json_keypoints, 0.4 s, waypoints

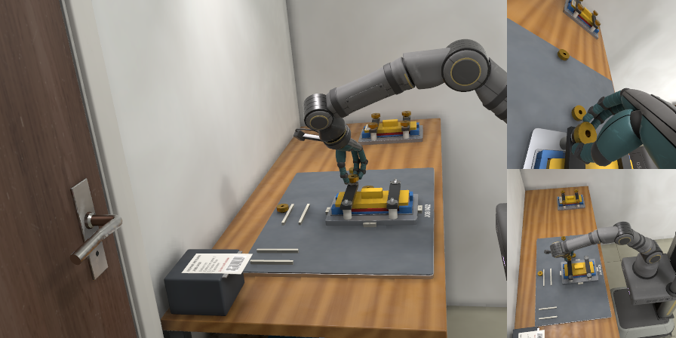R 498 -75 836, 0 0 -100, -53 -85 0, 28, tips 12 19 104, 20 60 105, 5 60 105. Base. Camera 285 1287 1338, 30 -90 -31, -95 -27 -14
{"arm": {"points": [498.0, -75.1, 956.4, 510.8, -54.2, 836.5, 485.1, -95.3, 836.3], "thumb": [12.3, 18.7, 104.4], "index": [19.9, 59.8, 105.0], "middle": [5.3, 59.6, 105.4]}, "base": [0.0, 0.0, 0.000]}

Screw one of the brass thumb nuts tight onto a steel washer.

{"arm": {"points": [497.7, -75.0, 956.7, 485.7, -49.8, 836.8, 508.9, -99.8, 836.6], "thumb": [12.3, 14.9, 104.5], "index": [19.9, 62.5, 105.0], "middle": [5.3, 63.4, 105.4]}, "base": [-0.1, -0.1, 0.000]}
